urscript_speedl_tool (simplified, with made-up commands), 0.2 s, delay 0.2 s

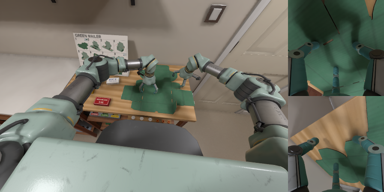R 290 570 538, -1 94 34, -88 15 -45, 100, tips 0 -58 147, 53 24 146, -50 29 147. L 34 591 454, 0 100 -1, 11 1 99, 97, tips 0 56 147, 49 -28 147, -49 -28 147. Base. Head 6 56. Camera 1458, 0 84 55, 100 0 0

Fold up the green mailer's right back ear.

right: speedl(in_tool([-0.031, 0.013, -0.052, -0.22, -0.15, 0.07]), a=5)
right: rq_move(75)
right: set_thumb([0.000, 0.000, 0.000])
right: set_index([-0.003, 0.003, 0.005])
right: set_middle([0.000, 0.000, 0.000])
left: speedl(in_tool([0.000, 0.000, 0.000, 0.00, 0.00, 0.00]), a=5)
left: rq_move(76)
left: set_thumb([0.000, 0.000, 0.000])
left: set_index([0.000, 0.000, 0.000])
left: set_middle([0.000, 0.000, 0.000])
set_base([0.000, 0.000, 0.00])
set_head([0.00, 0.00])
